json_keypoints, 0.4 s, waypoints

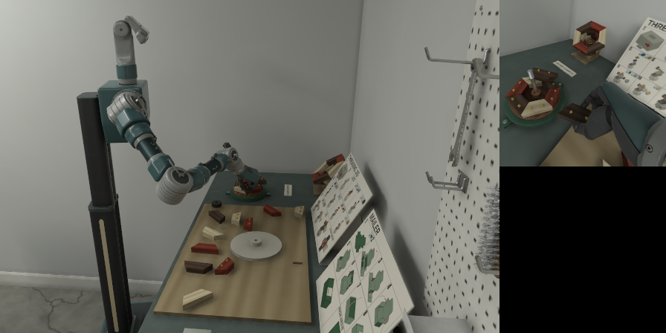R 514 -29 962, -3 38 -92, 99 11 1, 17, tips 15 23 124, 15 67 125, 6 45 63, -10 43 56, -22 41 51. Base. Camera 328 -1614 1648, 11 93 -35, 99 -12 0
{"arm": {"points": [518.3, -74.5, 1072.7, 495.8, -31.0, 961.5, 532.9, -26.8, 962.0], "thumb": [14.9, 23.5, 124.2], "index": [14.7, 67.0, 125.5], "middle": [6.3, 44.6, 63.0], "ring": [-9.7, 42.5, 56.1], "little": [-21.9, 41.5, 51.2]}, "base": [0.0, 0.0, 0.000]}

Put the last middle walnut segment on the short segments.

{"arm": {"points": [490.2, 12.0, 1081.5, 469.9, 54.6, 970.6, 491.1, 59.9, 971.0], "thumb": [16.0, 38.4, 121.1], "index": [16.9, 51.6, 121.4], "ring": [-9.8, 42.7, 55.9], "little": [-21.4, 41.1, 51.7]}, "base": [0.0, -0.1, 0.000]}
